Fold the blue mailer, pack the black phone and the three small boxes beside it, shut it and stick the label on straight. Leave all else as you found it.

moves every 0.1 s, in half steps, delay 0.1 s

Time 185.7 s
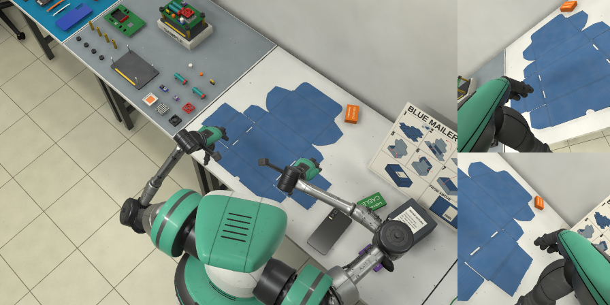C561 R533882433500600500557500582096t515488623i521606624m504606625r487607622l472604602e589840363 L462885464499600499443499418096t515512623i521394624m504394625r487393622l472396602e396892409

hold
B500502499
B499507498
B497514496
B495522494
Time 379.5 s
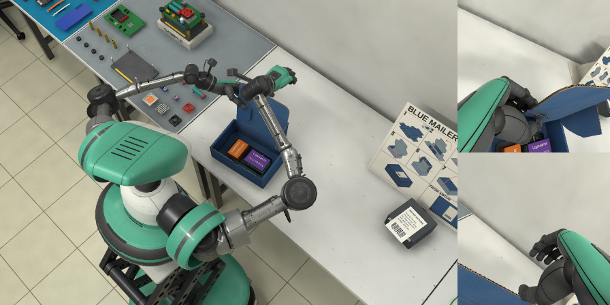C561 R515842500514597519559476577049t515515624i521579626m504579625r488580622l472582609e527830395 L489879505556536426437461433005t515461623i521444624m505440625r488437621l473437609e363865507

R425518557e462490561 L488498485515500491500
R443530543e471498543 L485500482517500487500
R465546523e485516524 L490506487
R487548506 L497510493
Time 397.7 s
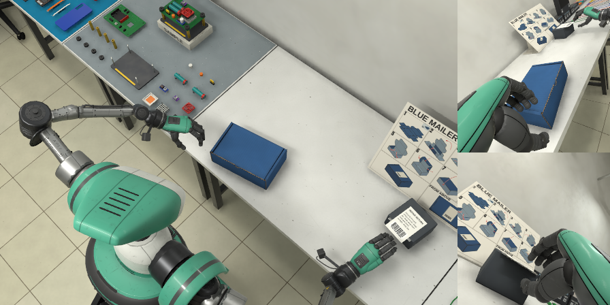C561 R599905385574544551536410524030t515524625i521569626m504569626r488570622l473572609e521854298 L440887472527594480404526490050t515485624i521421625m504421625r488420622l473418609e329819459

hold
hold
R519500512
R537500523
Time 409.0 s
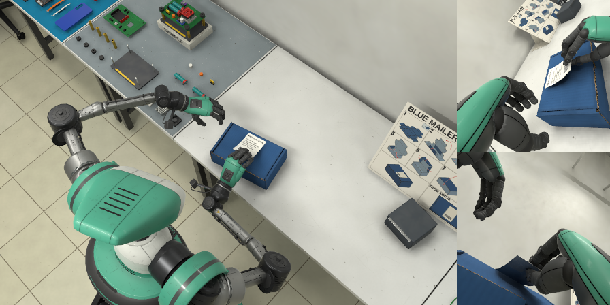C561 R486897467551539577523408532000t514541623i519551625m504552625r488546620l472549610e507884356 L458889495525597506403525505050t515486624i521421625m504421625r488420622l473418609e342842471

R500506500478498512500
R500502500491500506500
hold
hold
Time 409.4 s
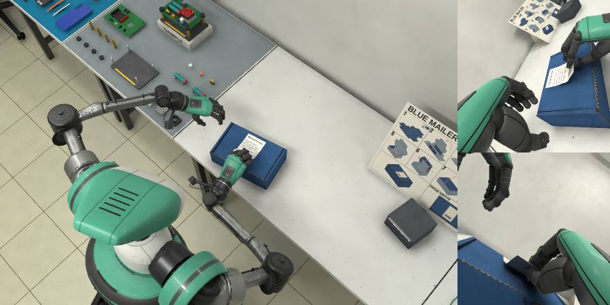C561 R485899467546556569531417547000t515541623i519551626m504552625r488546621l472549610e508883355 L458889495525597506403525505050t515486624i521421625m504421625r488420622l473418609e342842471

L530506481505498510500
L562514461511498523500
L584516448514496530500e602506540
L584516451515496528500e608500534
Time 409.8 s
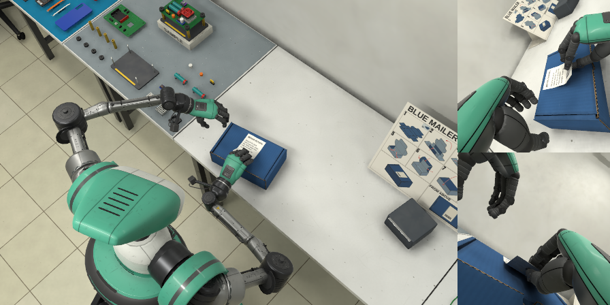C561 R485899467546556569531417546000t514541623i519551626m504552625r488546621l472549610e508883355 L463890492518598509402518505050t515486624i521421625m504421625r488420622l473418609e348843474

Rt502515494i500486494m500496498r501498499 L583514453517496527500
L578516454515496528500
L567520459513496525500
Ri502484494m501497499 L553526467510496518500
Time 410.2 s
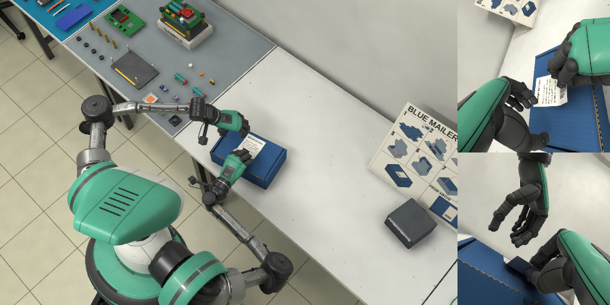C561 R485899467546556569531417546000t514541623i517551625m503552625r488546621l472549610e508883355 L479894483498598519400497503050t515486624i521421625m504421625r488420622l473418609e372843480

L531530479
Ri501486494 L512532491
Ri496493497 L501534498
L499532502
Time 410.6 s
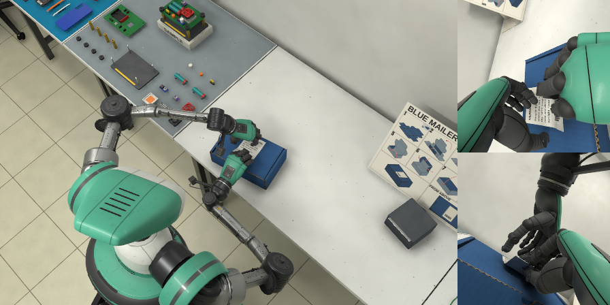C561 R486899467546556569531417546000t516540624i525549625m504551625r488546620l472549610e508883355 L486899479489597523401489501050t515486624i521421625m504421625r488420622l473418609e384845480

Ri498490496m500497498 L500522500
Li501498500
R500500500 Li501496501
Li502495501
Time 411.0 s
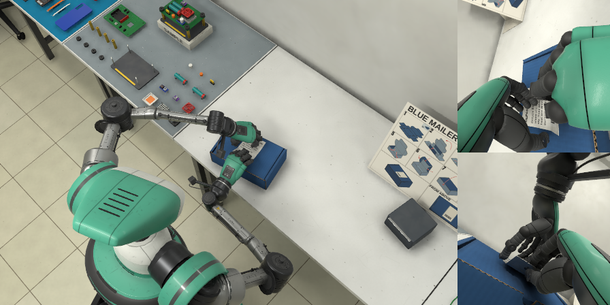C561 R485899467546556569531417546000t515541623i523551626m504552625r488546621l472549610e508883355 L487902479492597523400491501048t515486624i520424625m504421625r488420622l473418609e383847480

hold
Rt500508497i498495498m500498499r500499499 Li502494501
R500496500t500499500i499500500m500499500r500499500 Li502493501
R500494500i500501500m500501500r500501500l500501500
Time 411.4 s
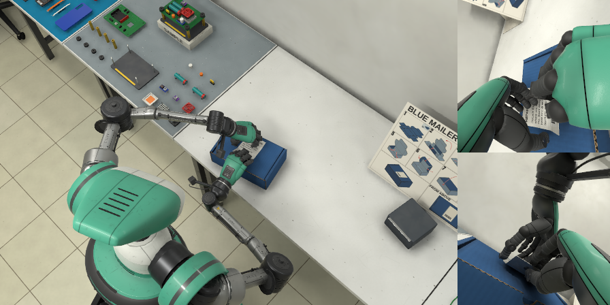C561 R485899467546556569531417546000t515541623i523551626m504552625r488546621l472549610e508883355 L487902479492597523400491501049t515486624i520424625m504421625r488420622l473418609e383847480

R500492500t500498500i501502500m500502500r500502500l500502500 Li502492502
R500492500t500499500i501503500m500503500r500503500l500503500
R501492498500498500500t500498499i501504500m500504500r500504500l500504500 Li502491502
R497492493t500492500i500512500m500509500r500514501l500510500
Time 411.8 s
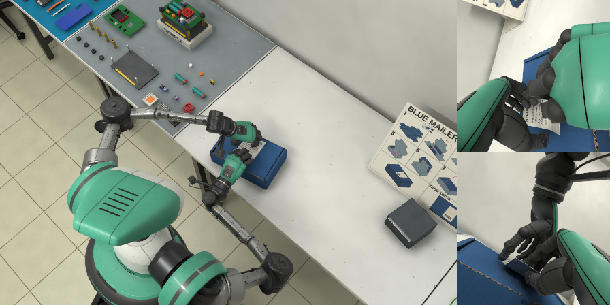C561 R485898467546556569531417546002t515536624i523553626m504554625r488548620l473550610e508883355 L487902479492597523400492501049t515486624i521424625m504421625r488420622l473418609e383847480

R493490489496500502500t500490499i499511499m500509500r500512501l499512500 Li502490501
R487488483493500503500t499490500i498508500r500509500l500512500
R485490479492500505500r500506500l500508500 Li502491500
R481490474491500506500t500495500e507496493
